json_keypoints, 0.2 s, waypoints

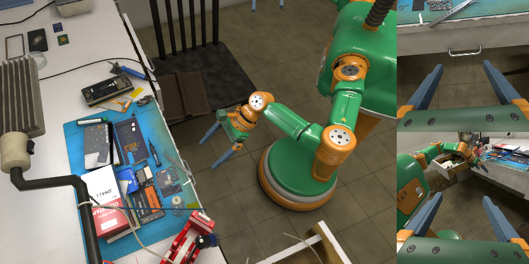R 360 -76 288, -26 92 -30, 95 18 -27, 80. L 369 428 100, 45 44 -78, 71 -71 1, 80. Camera 235 819 836, 22 -51 -83, -92 -38 -1
{"right": {"points": [391.2, -186.5, 324.4, 313.0, -85.3, 301.4, 407.6, -67.7, 274.3]}, "left": {"points": [315.4, 375.9, 193.5, 404.1, 392.7, 100.0, 333.6, 463.5, 99.3]}}

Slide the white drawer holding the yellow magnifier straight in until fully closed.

{"done": true}
